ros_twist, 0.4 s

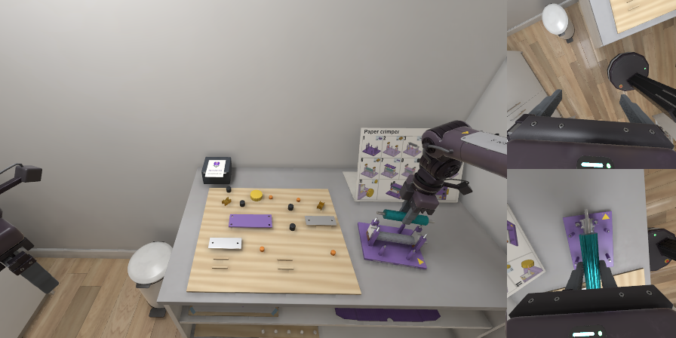R 431 -624 161, 0 1 -100, -86 52 1, 29. L 452 269 351, 0 0 -100, -71 -70 0, 110. Base. Camera 136 -30 740, 73 -25 -64, -32 -95 0

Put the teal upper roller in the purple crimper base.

right_twist: {linear: {x: -0.004, y: -0.019, z: -0.044}, angular: {x: 0.00, y: -0.01, z: 0.06}}
right_gripper: {position: 0.021}
left_twist: {linear: {x: 0.001, y: 0.000, z: 0.000}, angular: {x: 0.00, y: 0.00, z: 0.00}}
left_gripper: {position: 0.110}
cmd_vel: {linear: {x: 0.000, y: 0.000}, angular: {z: 0.000}}
